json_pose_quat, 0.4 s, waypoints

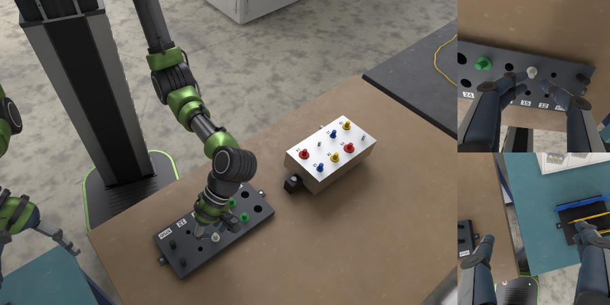R 645 -137 204, 53 2 -85, 14 -99 6, 126, tips 0 -75 146, 12 74 147, -12 74 147. L 633 244 75, -1 0 -100, 39 -92 0, 19, tips 0 19 146, 12 -18 147, -12 -17 146. Base. Camera 1017 153 896, -58 20 -79, 33 94 0
{"right": {"position": [0.645, -0.137, 0.204], "rotation": [0.012, 0.958, 0.075, 0.276], "gripper": 0.126, "thumb": [0.000, -0.075, 0.146], "index": [0.012, 0.074, 0.147], "middle": [-0.012, 0.074, 0.147]}, "left": {"position": [0.633, 0.244, 0.075], "rotation": [0.001, -0.980, -0.197, 0.003], "gripper": 0.019, "thumb": [0.000, 0.019, 0.146], "index": [0.012, -0.018, 0.147], "middle": [-0.012, -0.017, 0.146]}, "base": [0.000, 0.000, 0.000]}

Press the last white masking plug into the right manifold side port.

{"left": {"position": [0.634, 0.244, 0.063], "rotation": [0.000, -0.980, -0.197, 0.002], "gripper": 0.020, "index": [0.012, -0.017, 0.147], "middle": [-0.012, -0.018, 0.146]}}
